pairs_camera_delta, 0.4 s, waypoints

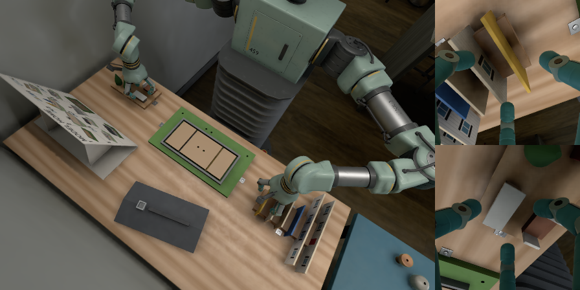R -333 -234 960, -12 43 89, 56 -71 42, 62, tips 0 -39 146, 34 19 147, -34 19 147. L 190 178 772, -11 43 89, -82 -55 16, 75, tips 0 45 147, 40 -23 147, -40 -23 147. Base. Camera 859, 11 -44 -89

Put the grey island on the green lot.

R: position x=-4 y=+12 z=+27 grip=-10 thumb thumb_x=+0 thumb_y=+5 thumb_z=+0 index index_x=-5 index_y=-3 index_z=+0 middle middle_x=+5 middle_y=-3 middle_z=+0 | L: position x=+0 y=+0 z=+0 grip=-34 thumb thumb_x=+0 thumb_y=-19 thumb_z=+0 index index_x=-16 index_y=+10 index_z=+0 middle middle_x=+16 middle_y=+10 middle_z=+0 | base forward=+0 left=+0 turn_left=+0.0
